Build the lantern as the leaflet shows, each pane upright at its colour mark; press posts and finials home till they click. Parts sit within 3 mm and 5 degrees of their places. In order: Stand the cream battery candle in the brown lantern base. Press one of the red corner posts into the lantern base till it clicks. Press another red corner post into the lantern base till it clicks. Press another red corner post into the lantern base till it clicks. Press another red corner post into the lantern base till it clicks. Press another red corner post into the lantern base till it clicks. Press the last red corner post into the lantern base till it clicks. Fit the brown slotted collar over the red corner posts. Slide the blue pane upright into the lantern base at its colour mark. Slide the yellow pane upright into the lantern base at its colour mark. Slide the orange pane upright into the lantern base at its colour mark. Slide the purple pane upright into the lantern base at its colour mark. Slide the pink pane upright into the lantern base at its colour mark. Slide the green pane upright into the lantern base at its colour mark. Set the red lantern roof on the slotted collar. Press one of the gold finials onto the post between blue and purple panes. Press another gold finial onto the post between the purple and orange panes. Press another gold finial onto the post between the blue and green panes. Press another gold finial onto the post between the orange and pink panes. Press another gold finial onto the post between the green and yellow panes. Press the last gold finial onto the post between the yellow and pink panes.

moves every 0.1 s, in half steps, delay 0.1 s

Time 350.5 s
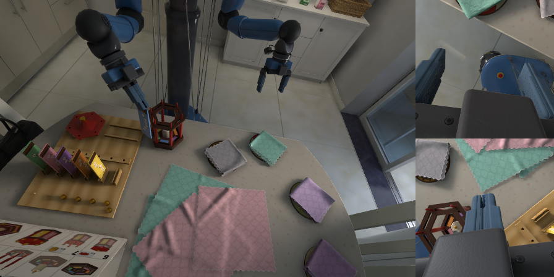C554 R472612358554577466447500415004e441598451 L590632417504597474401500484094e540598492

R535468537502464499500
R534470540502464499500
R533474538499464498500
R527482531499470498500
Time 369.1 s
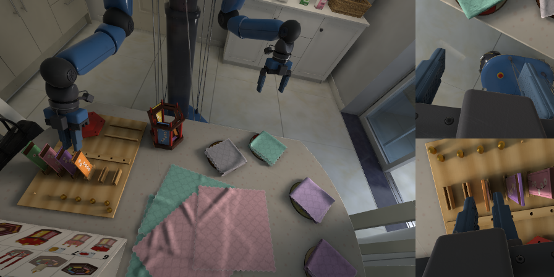C554 R415645334496591458401500510022e435594437 L590632417504597474401500484094e540598493

R501502497
R500516494
R498528488
R497530484
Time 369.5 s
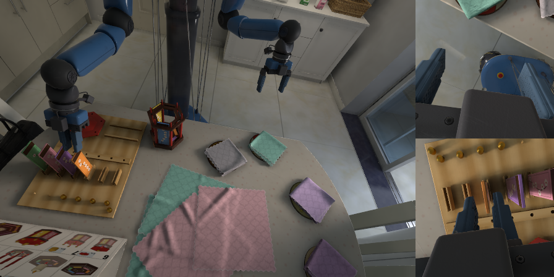C554 R415646333496591458401500510022e435594436 L590632417504597474401500484094e540598492

R498526486
R498516494
R499504498
hold
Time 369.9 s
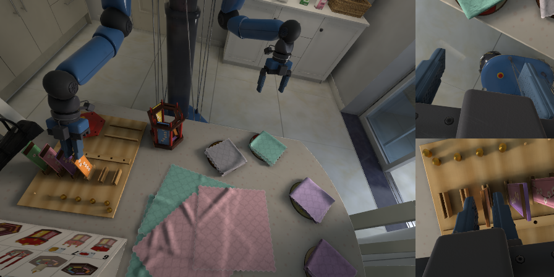C554 R415652330496591458401500510022e434593433 L590632417504597474401500484094e540598492

R501498502500500500478
hold
hold
hold
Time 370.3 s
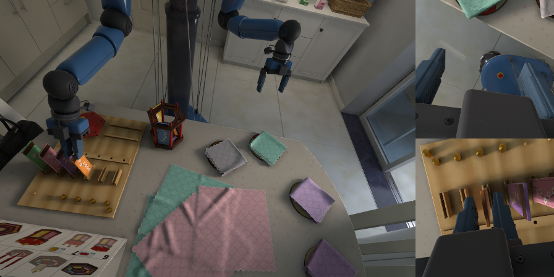C554 R415652331496591458401500510011e434593433 L590632417504597474401500484094e540598493

hold
hold
hold
hold
R500476500501500502500
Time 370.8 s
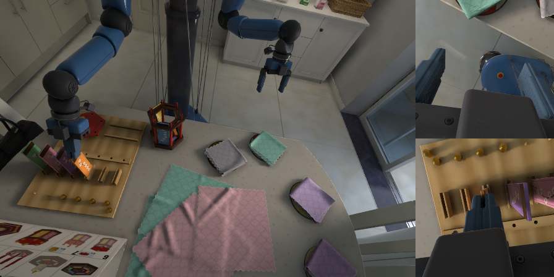C554 R415652331496591458401501510004e434593433 L590632417504597474401500484094e540598493

R500452500
R503438501
R511434509500498500500
R532436521500494500500
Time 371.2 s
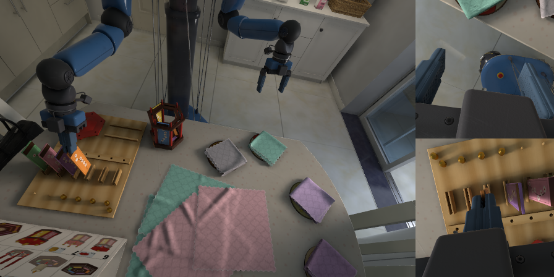C554 R416639331496591458400500510004e435593434 L590632417504597474401500484094e540598492

R551442534500490500500
R567450546500488500500
R576454556500486500500
R581458558500486500500
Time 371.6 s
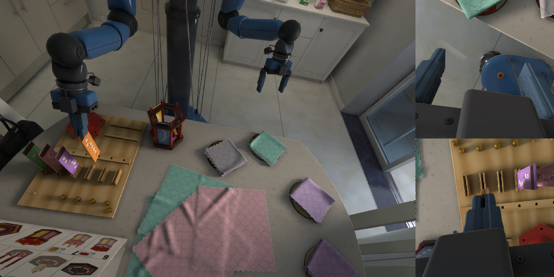C554 R430628341499591458400499501004e439596443 L590632417504597474401500484094e540598492

R583458556499486498500
R581458556501484497500
R581458556502484499500
R581460556500486500500
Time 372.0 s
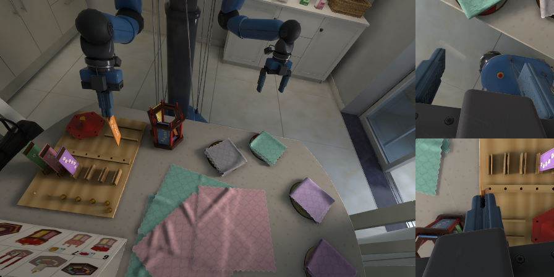C554 R445619353503591458400500491004e441597450 L590632417504597474401500484094e540598492

R581460556500486500500
R583458556502484499500
R583458556501484497500
R583458556499484498500
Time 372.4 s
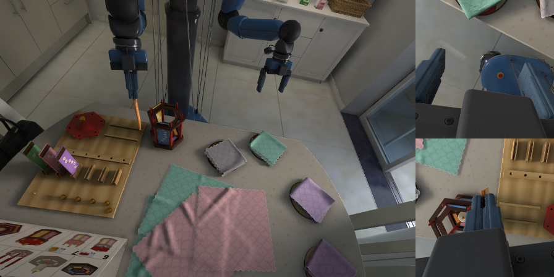C554 R465609367509591459402500479004e443598456 L590632417504597474401500484094e540598492

R581458558500486500500
R581460558502486499500
R580462554502484499500
R577474551502486499500
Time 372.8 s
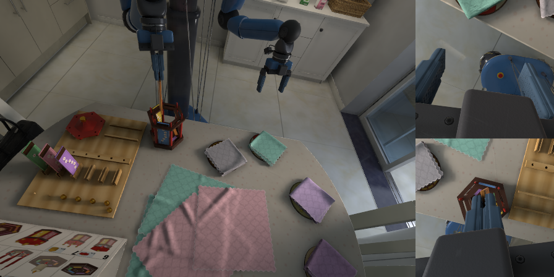C554 R481601378512591460405499470004e445598457 L590632417504597474401500484094e540598492

R569490545501488497500
R551512534499490498500
R533530523500494500500
R516540512500496500500
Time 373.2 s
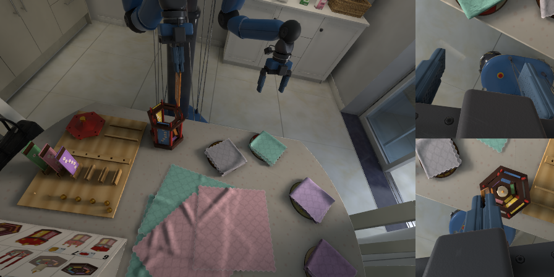C554 R493600387516591461407500462004e447598458 L590632417504597474401500484094e540598492

R506542505
R503528501
hold
hold
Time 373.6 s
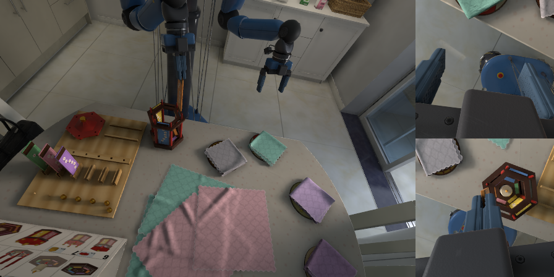C554 R495607388516591461408500461004e443599462 L590632417504597474401500484094e540598492

hold
hold
R500518500
R498538501
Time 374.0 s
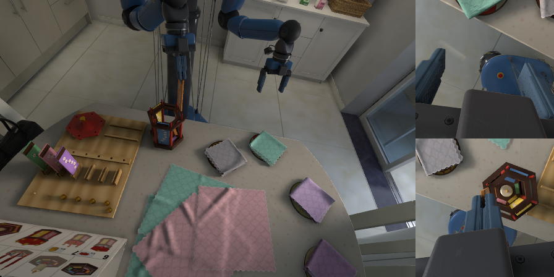C554 R495609388516591461408500461004e443599463 L590632417504597474401500484094e540598492

R499538503
R501528502
R501522502
R500520500
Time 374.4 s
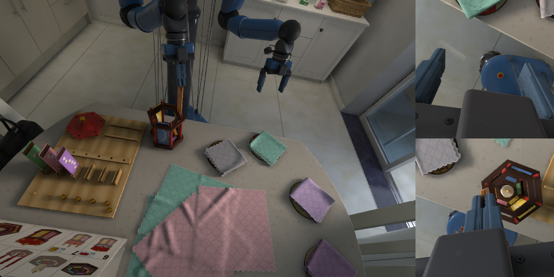C554 R495616388516591461408500461004e440599466 L590632417504597474401500484094e540598492

hold
hold
hold
R500520500
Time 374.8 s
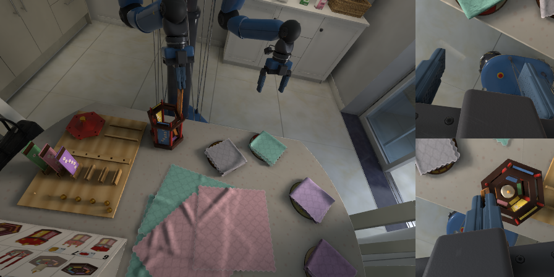C554 R495618388516591461408500461004e440599467 L590632417504597474401500484094e540598492

R500542500
R501558502
R501568502
R498574501
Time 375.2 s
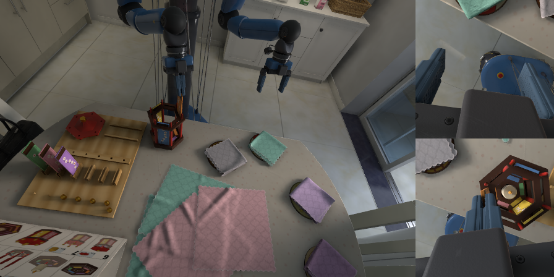C554 R495628388516591461408500461004e438599469 L590632417504597474401500484094e540598492

R498574501
R500566500
R500556500
R501540502
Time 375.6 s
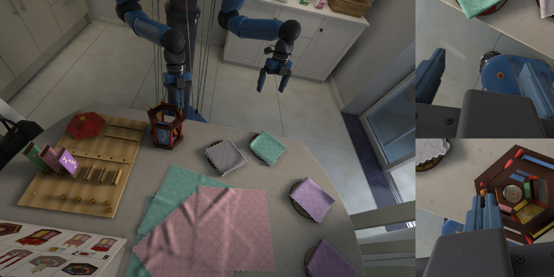C554 R495645388516591461408500461004e435598473 L590632417504597474401500484094e540598492

R501524502
R500516500
R500516500
R500510500
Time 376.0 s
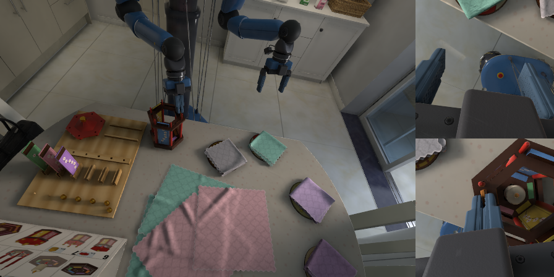C554 R495650388516591461408500461004e435598473 L590632417504597474401500484094e540598492

hold
hold
R500502500500500500512
hold
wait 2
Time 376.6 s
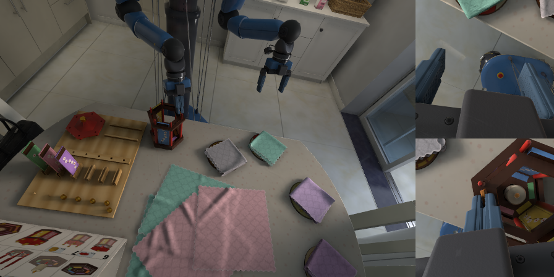C554 R495650388516591461408500461015e435598473 L590632417504597474401500484094e540598493

hold
hold
R499488503
R496470508
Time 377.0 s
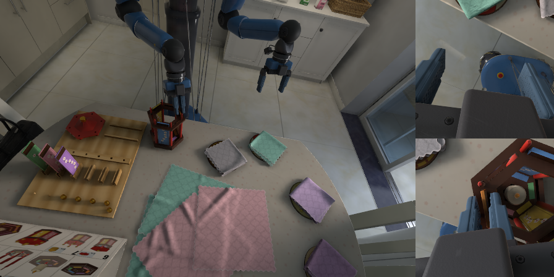C554 R495649388516591461408500461016e435598473 L590632417504597474401500484094e540598492

R494460506
R492464501
R477472486498504501506
R451480471494508500500
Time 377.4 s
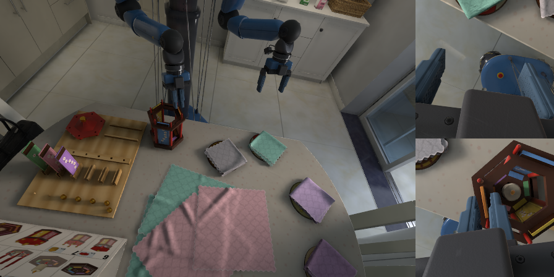C554 R493642389516591461408500461016e434598474 L590632417504597474401500484094e540598492

R430490459491510499500
R418498453489512497500
R410500447487514498500
R408502447487516500500
